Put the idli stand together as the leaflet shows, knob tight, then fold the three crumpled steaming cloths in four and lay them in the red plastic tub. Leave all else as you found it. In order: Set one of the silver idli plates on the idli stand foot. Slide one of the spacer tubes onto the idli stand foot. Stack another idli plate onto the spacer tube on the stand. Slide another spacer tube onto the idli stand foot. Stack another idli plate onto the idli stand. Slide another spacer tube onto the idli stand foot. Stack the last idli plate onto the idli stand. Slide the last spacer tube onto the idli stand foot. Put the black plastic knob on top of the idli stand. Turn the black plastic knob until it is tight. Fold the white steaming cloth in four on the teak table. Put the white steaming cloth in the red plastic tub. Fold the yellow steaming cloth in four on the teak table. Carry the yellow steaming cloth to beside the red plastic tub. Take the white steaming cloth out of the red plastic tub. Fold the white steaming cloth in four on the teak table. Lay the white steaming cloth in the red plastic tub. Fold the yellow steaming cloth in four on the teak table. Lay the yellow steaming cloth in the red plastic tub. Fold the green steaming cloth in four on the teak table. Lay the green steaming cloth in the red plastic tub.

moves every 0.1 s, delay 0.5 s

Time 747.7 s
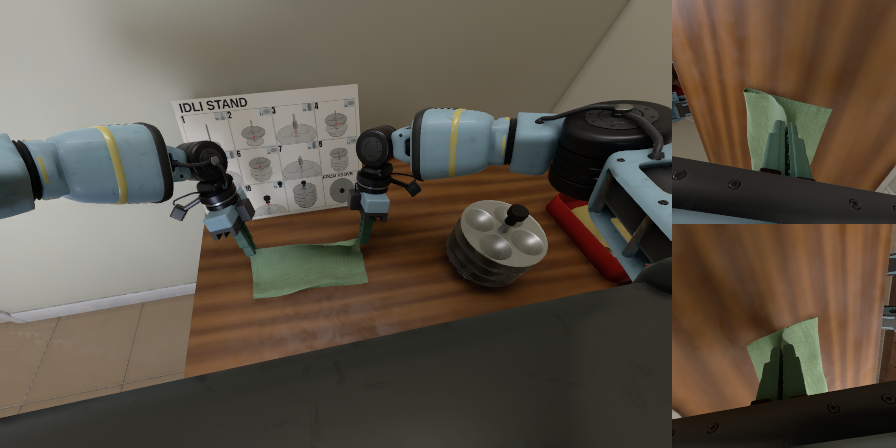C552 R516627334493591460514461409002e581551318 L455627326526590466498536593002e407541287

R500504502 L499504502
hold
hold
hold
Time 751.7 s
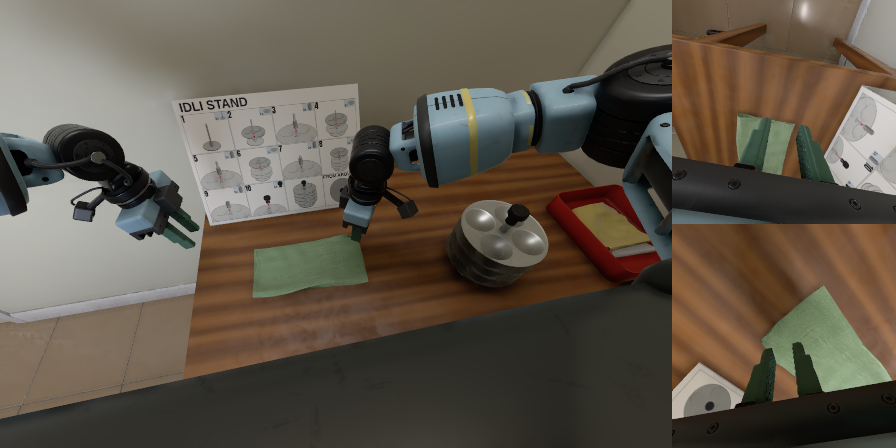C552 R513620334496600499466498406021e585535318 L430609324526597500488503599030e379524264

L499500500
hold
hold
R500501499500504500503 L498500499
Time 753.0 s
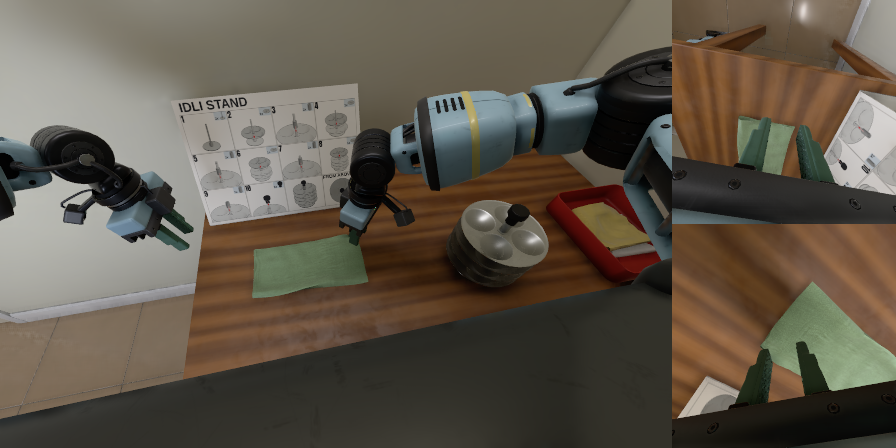C552 R513621332496600500445498416029e586536317 L427608322526597501487503599030e376524260

R501506496499517499500 L492500494
R500504497500517500500 L492498495501500500500
R501507497500517500500 L492499495
R501508497499517500505 L492498495500499500500
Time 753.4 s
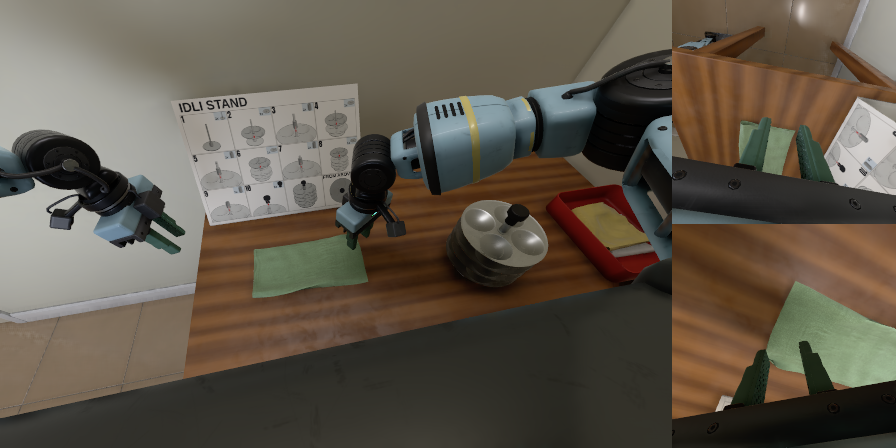C552 R513622331496600499426497433035e586536318 L423607320526597503486501599030e374525256

R500510497499517500500 L491498494e493504489
R500511498499516500500 L491499494500499500500
R500513498499514500500e496505501 L491500494
R499514499500513500500 L491499494
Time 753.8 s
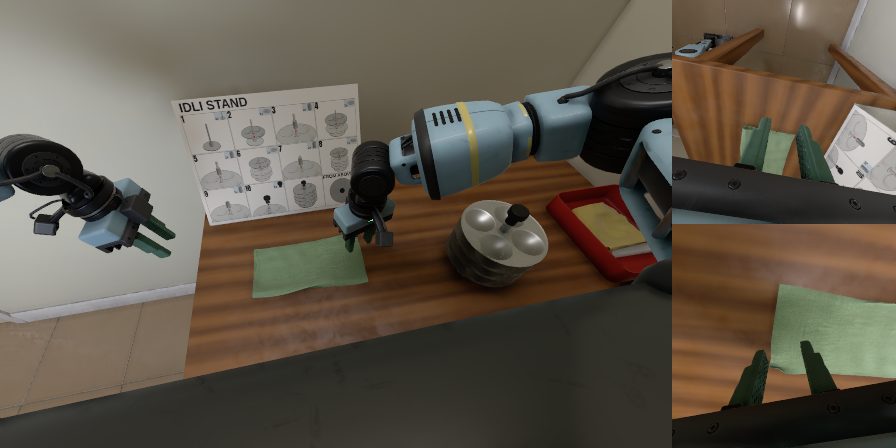C552 R514624329497600500411497455038e585538318 L420607317526597504485500599030e371525252

R499515500500508500500 L491500495
R500516499 L491500495
R500513499 L493500496
R499510500 L495500497
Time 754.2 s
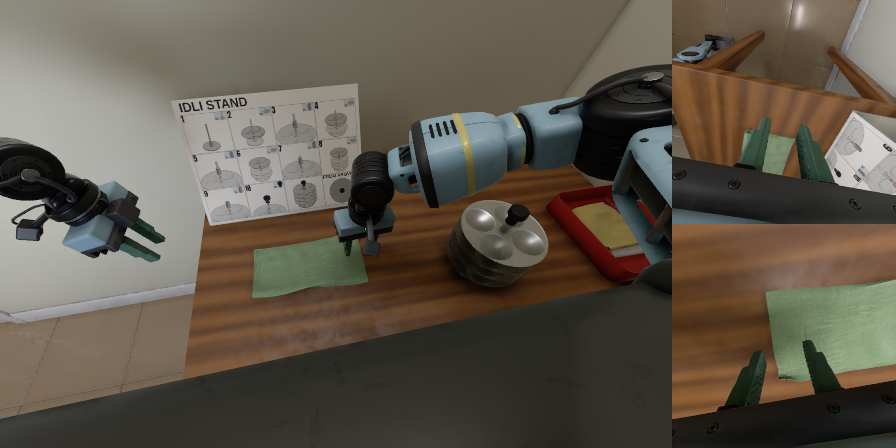C552 R514629328497600499403496478043e585540318 L416606315526597504484500599030e368526248

hold
R500502500
hold
hold
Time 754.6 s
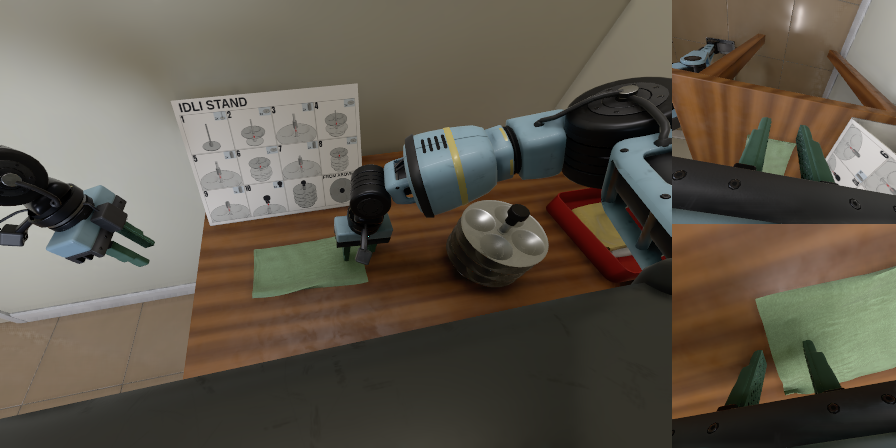C552 R513636328497600499401496485043e583544318 L412606312526597504484500599030e367527244

hold
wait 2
R500502500
R500504500
R500505500
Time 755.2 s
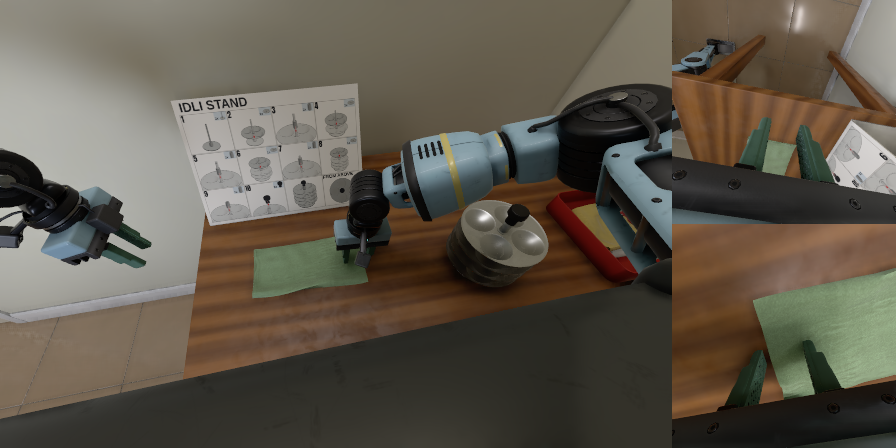C552 R513637328497600499401496485043e583545318 L412606312526597504484500599030e366527244

R500504500
R500504500
R500505500
hold
R499504500500500501495
R498504500
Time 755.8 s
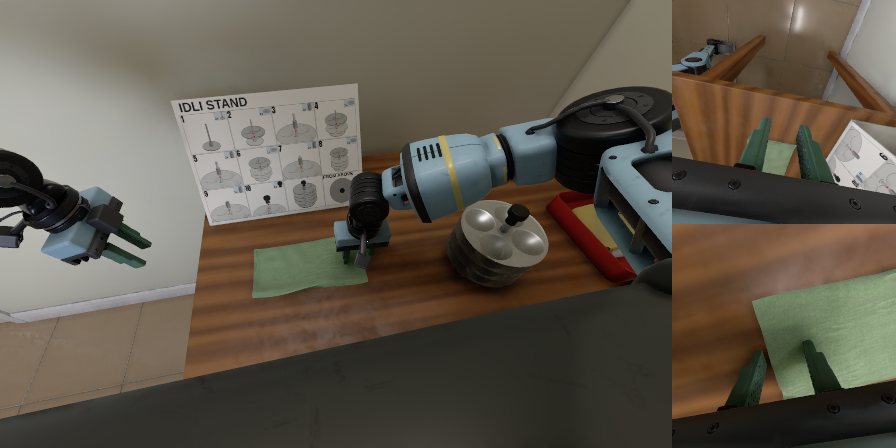C552 R513639328497600499401496485043e582546318 L412606312526597504484500599030e366527244

R496503499500500501489
R494503499
R495503499499500502490
R496503499500500502490
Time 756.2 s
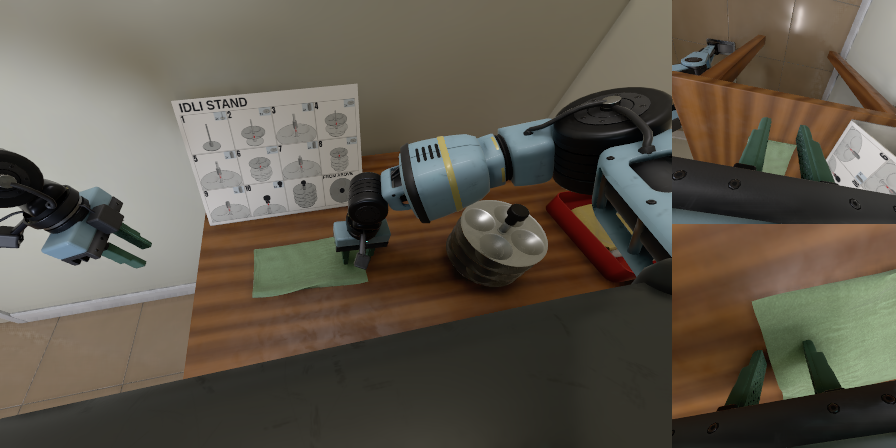C552 R513639328497600499401497485043e582546318 L412606312526597504484500599030e366527244

R497504500500500501493
R496503499
R496503499500500501494
R496504499
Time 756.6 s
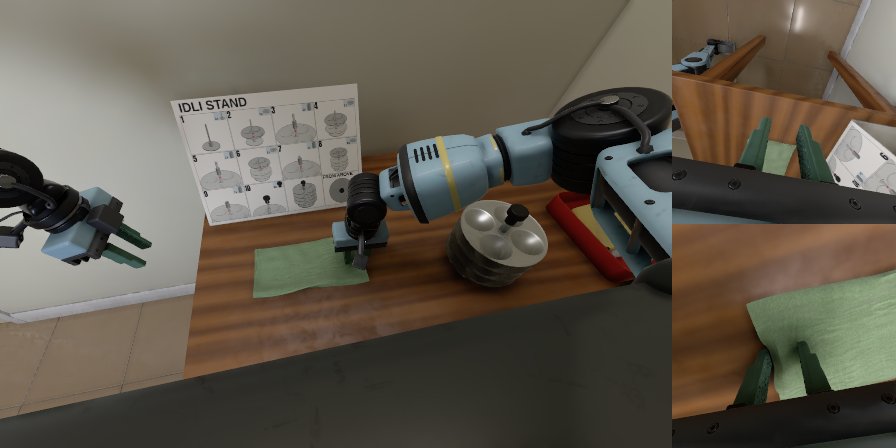C552 R512639328497600499401497485025e582546318 L412606312526597504484500599030e366527244

R496504499500500500494
R495503499499500501494
R496504499
R498504499500500500500
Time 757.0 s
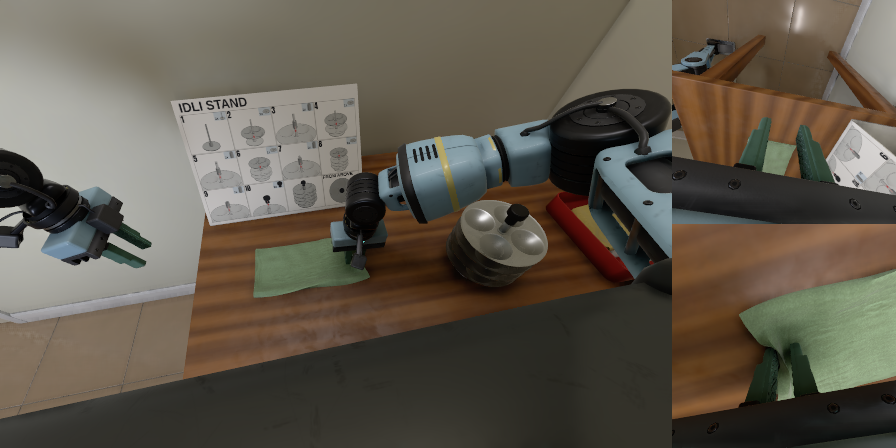C552 R511639328495600499401495485013e581547318 L412606312526597504484500599030e366527244

hold
hold
R499498500
R499494499500500499500
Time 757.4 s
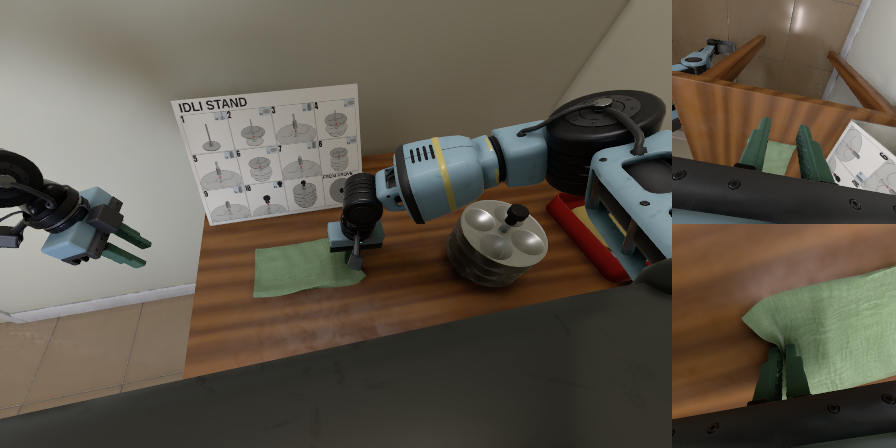C552 R509639327494600499401494485006e580547318 L412606312526597504484500599030e366527244

R498489499500500498500
R497484499500500498500
R497482500500500498500
R497483500500499498500
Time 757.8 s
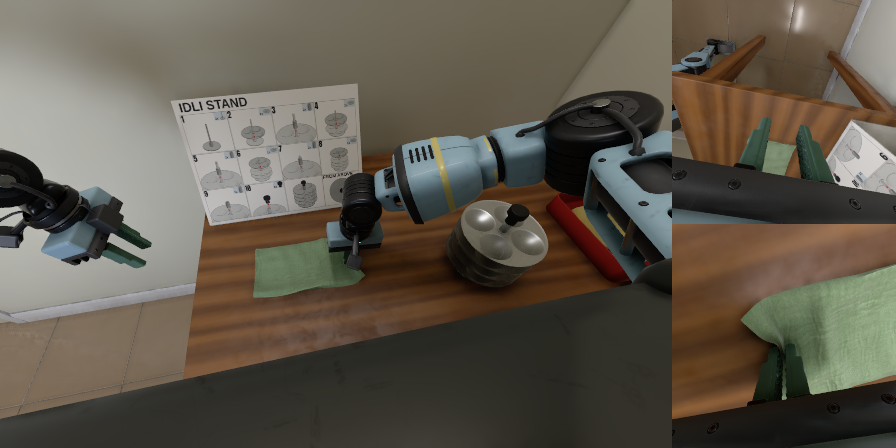C552 R509639327494600499401494485005e580547318 L412606312526597504484500599030e366527244

R496483499500499498500
R496483499500500498500
R498487500
R499492500500500499500
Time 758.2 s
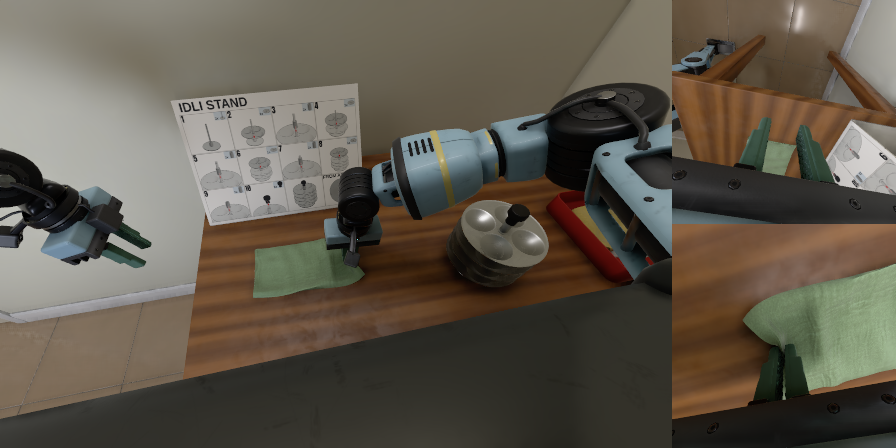C552 R508633327497600499401496485005e579544319 L412606312526597504484500599030e366527244

hold
R499499500
R500500500e498496500
hold
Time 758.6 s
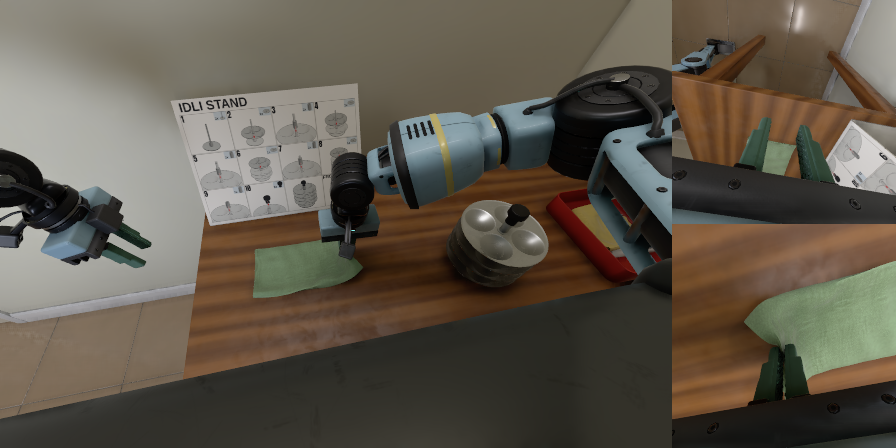C552 R506625327499600499401499484005e578540319 L412606312526597504484500599030e366527244

hold
hold
hold
hold
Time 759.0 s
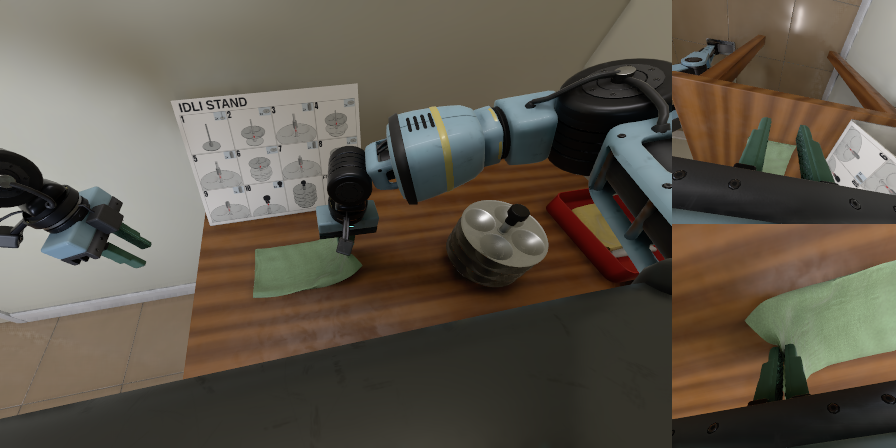C552 R506624327500600499401500484005e577539319 L412606312526597504484500599030e366527244

hold
Re505513499
Re509524498
Re509527498
Re507525497
Re506525496
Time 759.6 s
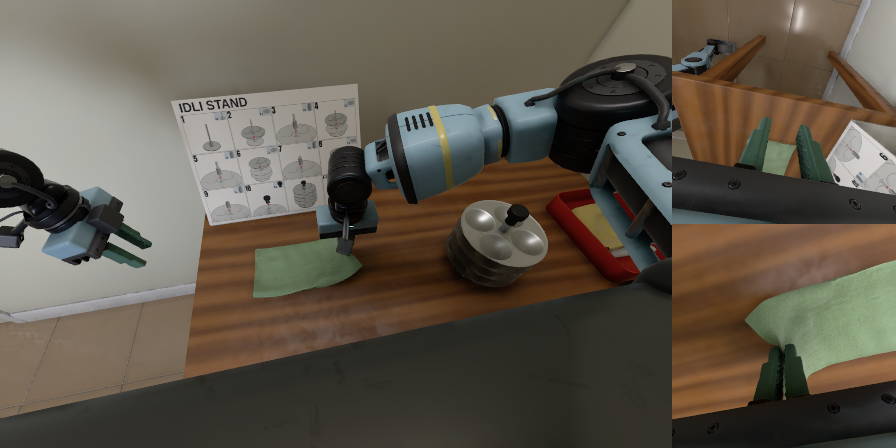C552 R506624327500600499401500484005e577538319 L412606312526597504484500599030e366527244

Re504524495
R497499499501500499500e498516497
R492493499501500498500e490503501
R487489497501500496500
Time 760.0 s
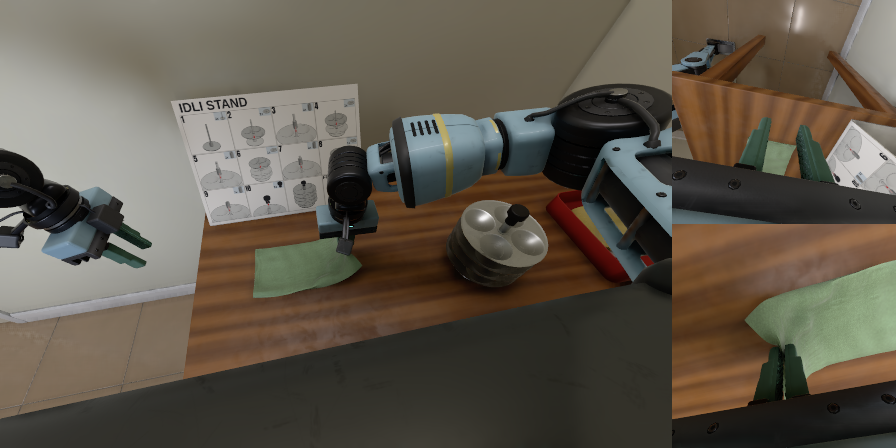C552 R506624326500600499401500484005e581549318 L412606312526597504484500599030e366527244

R483487497501500495500
R480487497501500495500
R479490496501501495500
R478494496501500496500
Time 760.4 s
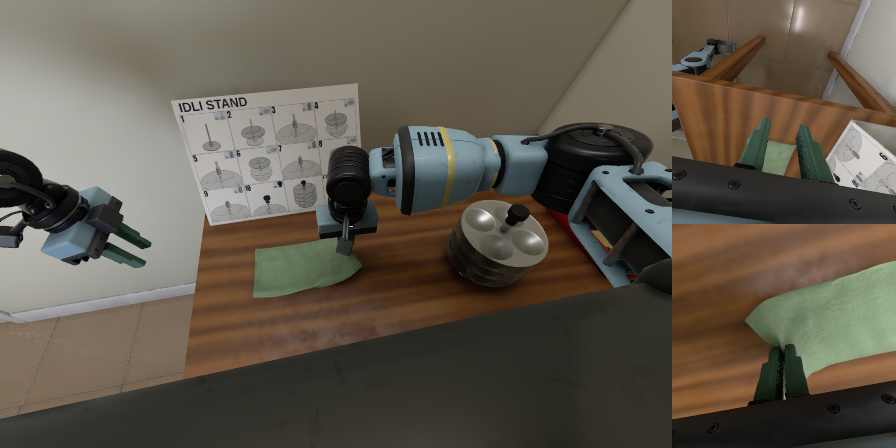C552 R505623327501600500401501484005e580556317 L412606312526597504484500599030e366527244

R476498497500500496500
R475501497500500495500
R475502496501500496500
R476502496501500496500
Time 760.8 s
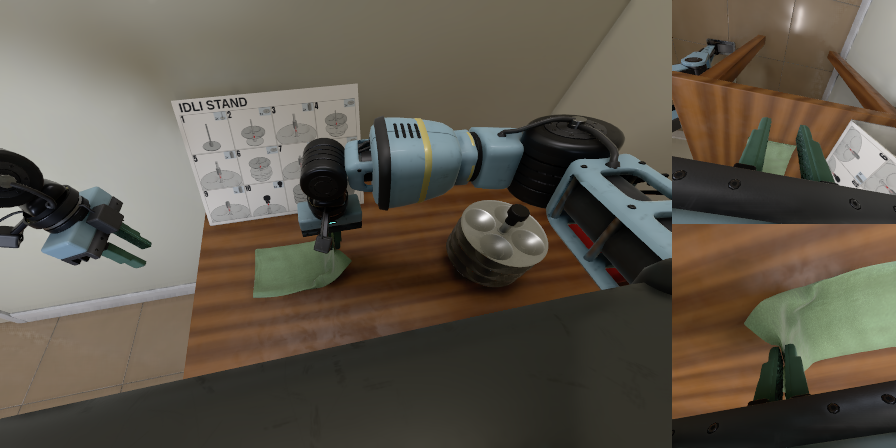C552 R497618325508600501402508484005e568553319 L412606312526597504484500599030e366527244

R476502497501500496500e467497494
R477506497501500496500
R478510498501500496500
R479514497500500497500
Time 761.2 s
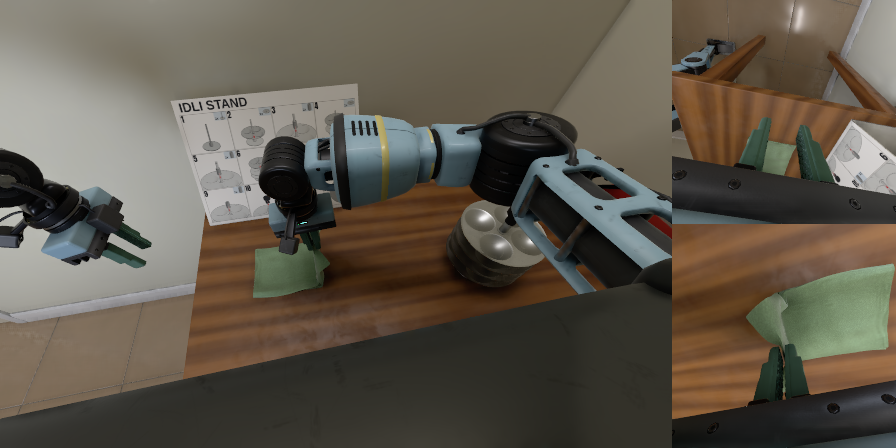C552 R487617323515599502402515485005e554553318 L412606312526597504484500599030e366527244

R480516497500500497500
R482518498501500497500
R484519498501500497500
R486518498501500498500
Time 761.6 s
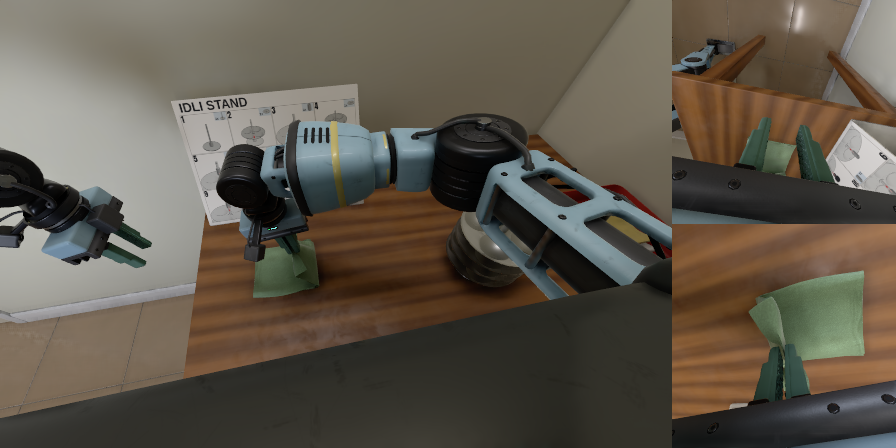C552 R476619322521598503403521485005e540554315 L412606312526597504484500599030e366527244

R489517499501500499500
R492515500501499499500
R494512499
R496506499500500499500
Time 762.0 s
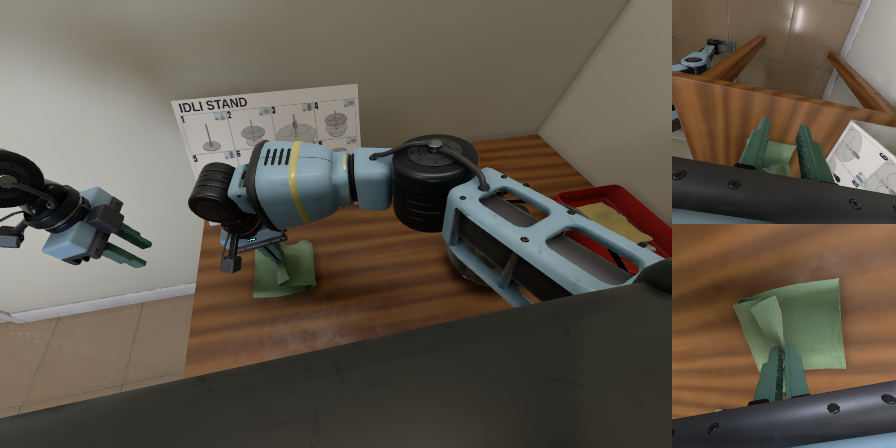C552 R468627321526596503405526486005e528558308 L412606312526597504484500599030e366527244

R499502500
hold
hold
R499501499500500502500
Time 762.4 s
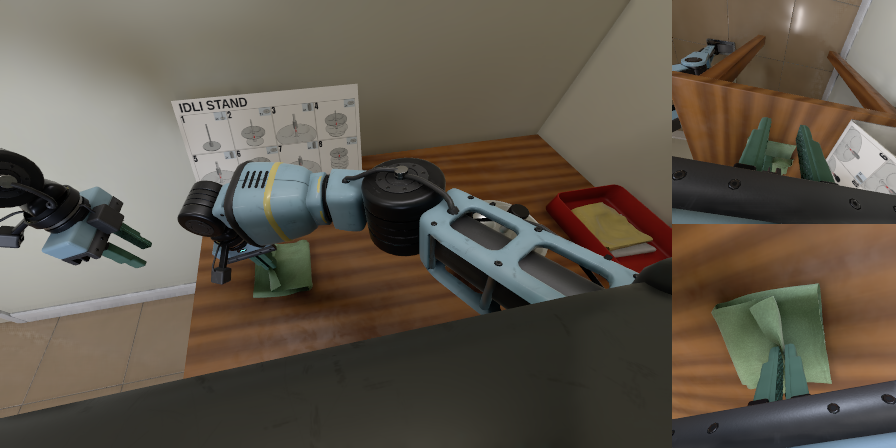C552 R463634320529596504405529485005e521562304 L412606312526597504484500599030e366527244

R497501498500500503511
R496501497500500503500
R495501498499500503510
R495501498499500504500
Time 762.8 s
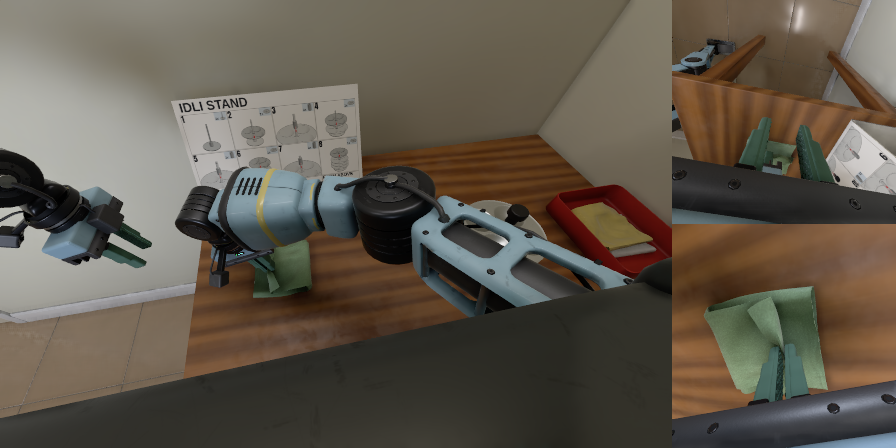C552 R463635320529596504406530485005e520562303 L412606312526597504484500599030e366527244

R495500498499500505500
R495500499499500505500
R496500499500500505503
R495501498500500505500e505498504
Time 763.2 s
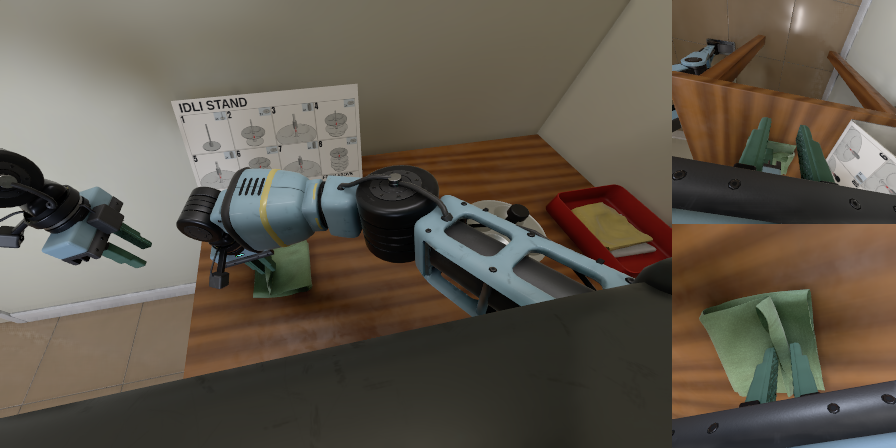C552 R462635319525597504405526485020e522563304 L412606312526597504484500599030e366527244

R495501498499500504500
R495500499499500504500
R494500498500500505500
R493501498500500505500
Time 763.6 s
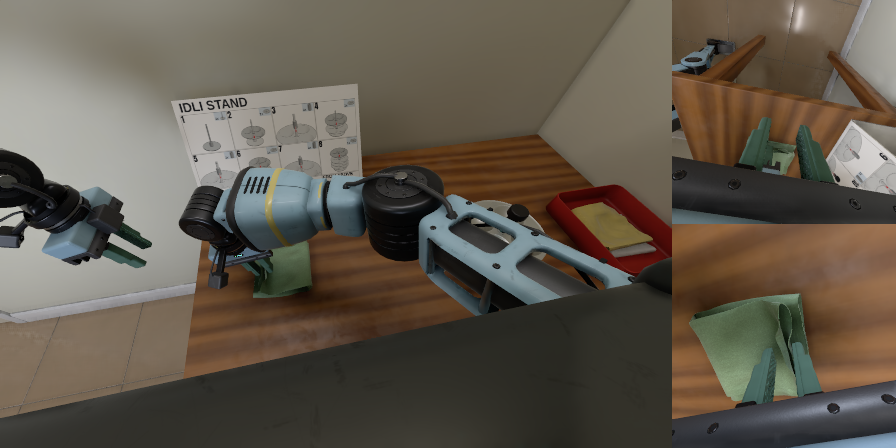C552 R459635318519598502403519485023e524563305 L412606312526597504484500599030e366527244

R491501497499500504500
R489500497499500504500
R488500497500500504500
R488499498500500504500
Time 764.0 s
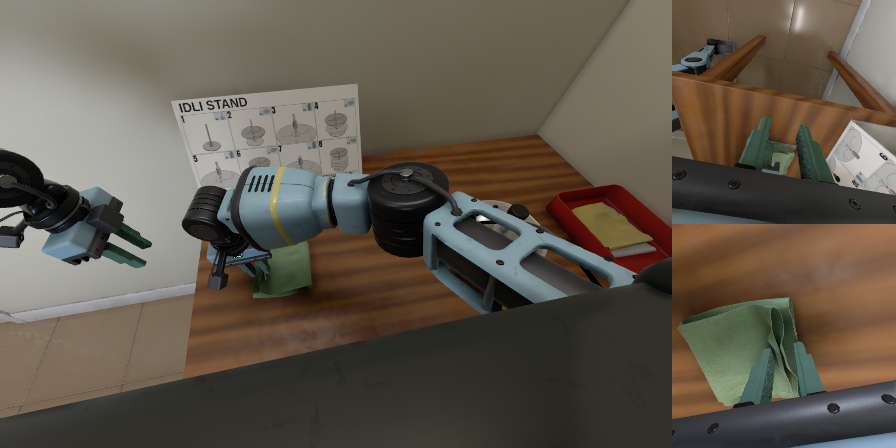C552 R457635318512599502402512485023e526563306 L412606312526597504484500599030e366527244

R488498498500500503503
R492496499
R496494501500500501505
R498490501
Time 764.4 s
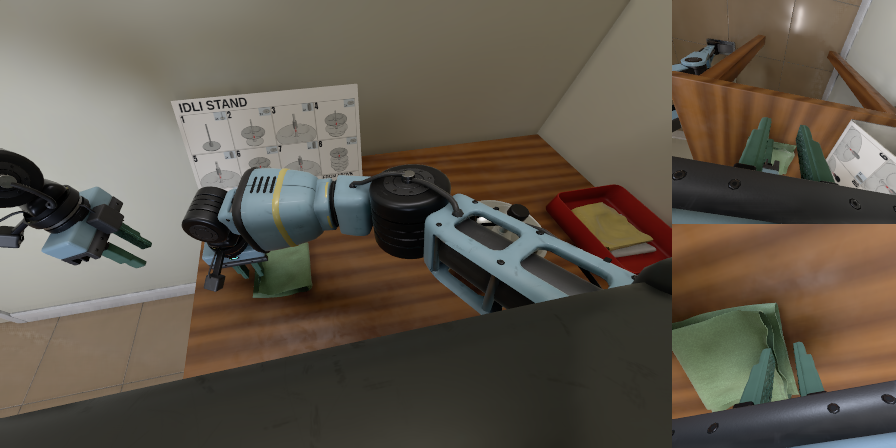C552 R453636316505600501401505485023e525564305 L412606312526597504484500599030e366527244

R499487501500500500503
R499487501
R499489501500500500504
R501489501
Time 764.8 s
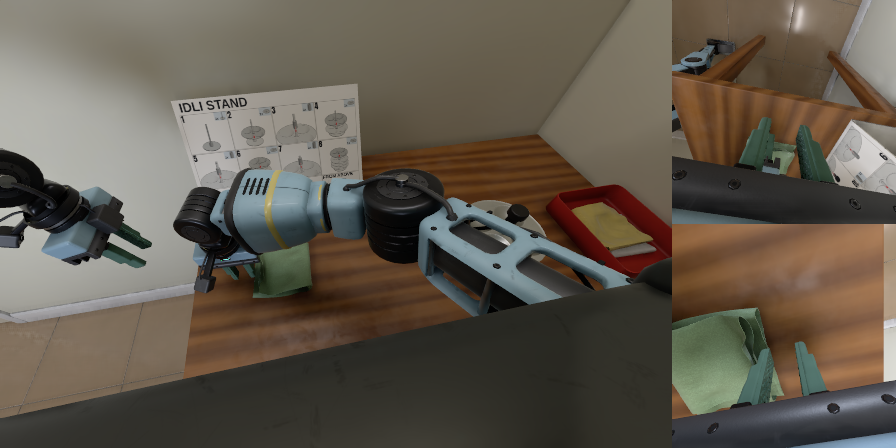C552 R449634316502600501401502485030e523563304 L412606312526597504484500599030e366527244

R503490501500500500504
R505491502500500499500
R507492503500500499505e506492506
R509492503
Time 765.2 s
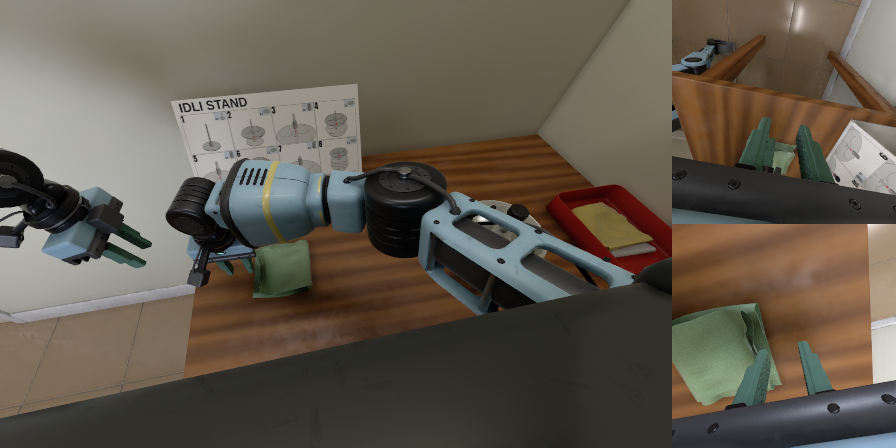C552 R448629316501600501401502485037e523561305 L412606312526597504484500599030e366527244

R510492504500500499504
R511493504
R511494503
R507496502
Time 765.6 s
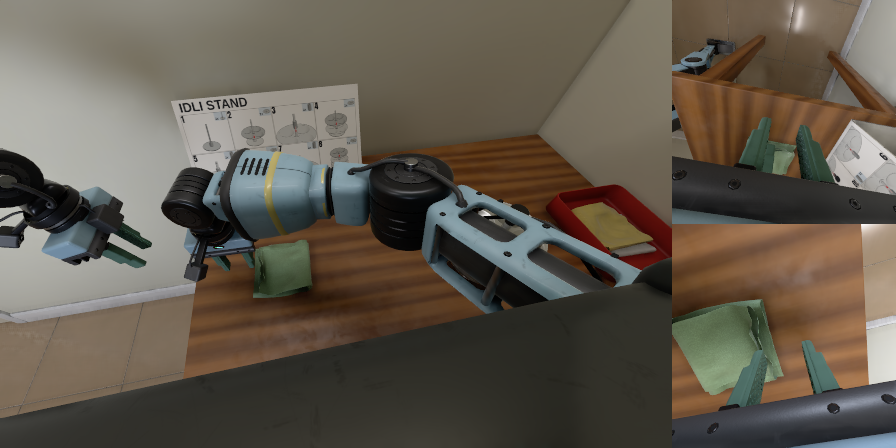C552 R450625317502600501401502485046e525558307 L412606312526597504484500599030e366527244

hold
hold
R503506501
R506512501500499499500
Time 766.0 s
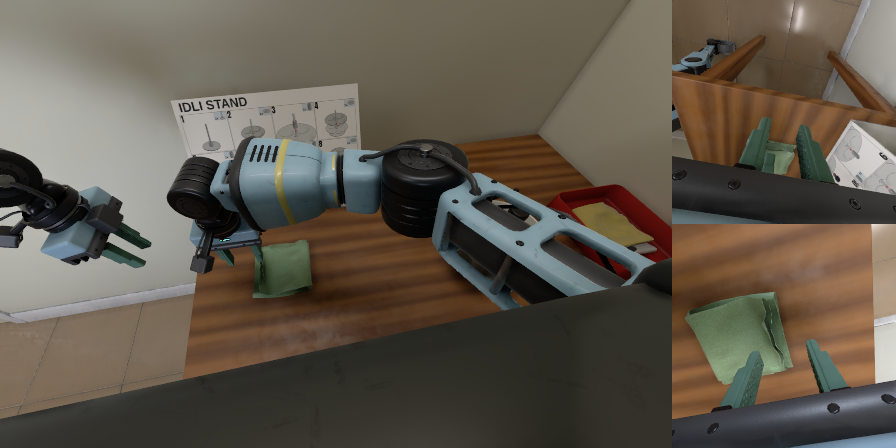C552 R454621318503600501401503485050e530556310 L412606312526597504484500599030e366527244

R507518501499499498500
R506522501
R504525501500500499500
R502524501
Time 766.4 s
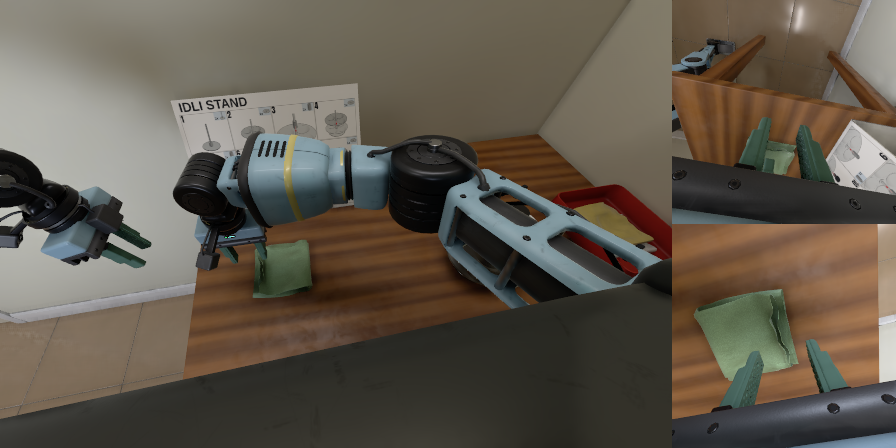C552 R456621319503600501401503485050e531556311 L412606312526597504484500599030e366527244

R500519499
R500512500
R500506500
R500502500
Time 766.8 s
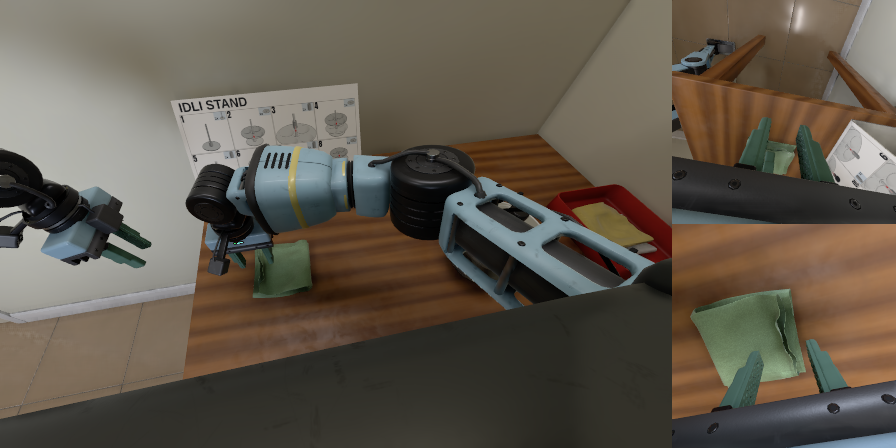C552 R458629319505600500401505484050e531561309 L412606312526597504484500599030e366527244

hold
hold
hold
R500501500
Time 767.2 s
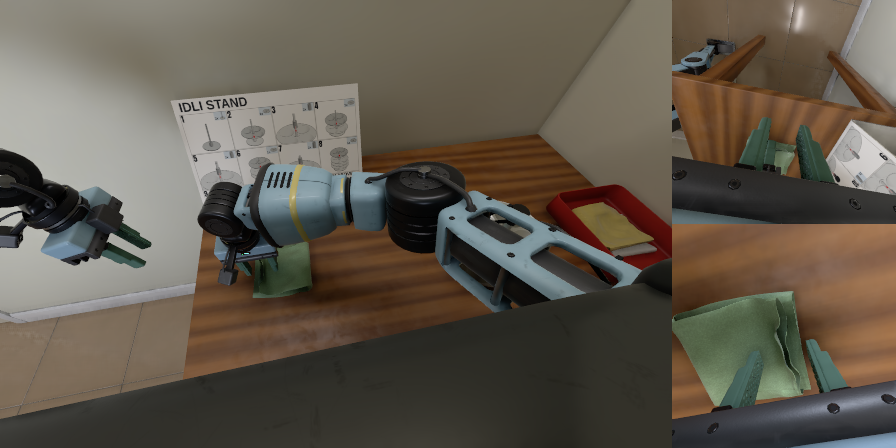C552 R459636319505600501401505484050e531565308 L412606312526597504484500599030e366527244

R500503500
R500504500
R500504500
R500504500
R500505500
R501505500
